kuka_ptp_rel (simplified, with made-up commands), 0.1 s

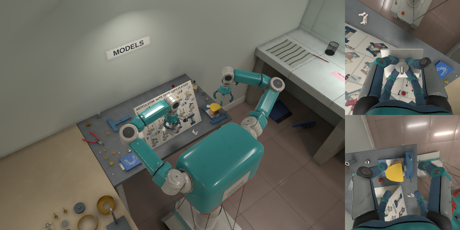R joints 64 93 -40 121 108 -100 -76, 358 -380 165, -1 -1 -100, -56 83 0, 84, tips 0 -48 123, 49 0 123, 0 49 123, -49 0 123. L joints 102 34 -65 102 -75 98 -108, 375 32 178, 0 1 -100, -94 33 0, 22, tips 0 18 123, 19 0 123, 0 -18 123, -17 0 123. Torso joints 372. Base. Camera -408 658 1474, 50 -40 -77, -61 -79 2

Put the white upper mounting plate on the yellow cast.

R: GRIP(84.3)
L: PTP_REL {A1 -0.15, A2 -0.39, A3 -0.03, A4 -0.13, A5 -0.24, A6 -0.02, A7 -1.48}
L: GRIP(8.0)
